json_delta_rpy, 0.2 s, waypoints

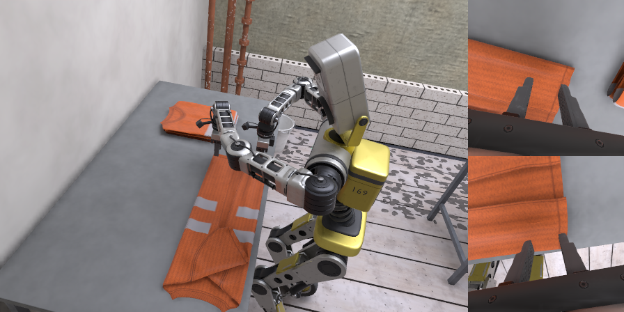R 317 -162 875, 0 1 -100, 24 -97 -1, 38. L 497 -117 875, 0 0 -100, 24 -97 0, 38. Base. Camera 82 937 1778, 24 -74 -63, -92 -38 10

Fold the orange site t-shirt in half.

{"right": {"position": {"x": 0.3, "y": 1.0, "z": 0.0}, "rotation": {"roll": -0.2, "pitch": -0.1, "yaw": -0.1}}, "left": {"position": {"x": 0.2, "y": 1.0, "z": -0.1}, "rotation": {"roll": 0.0, "pitch": 0.0, "yaw": 0.5}}, "base": {"forward": -0.1, "left": 0.0, "turn_left": -3.4}}
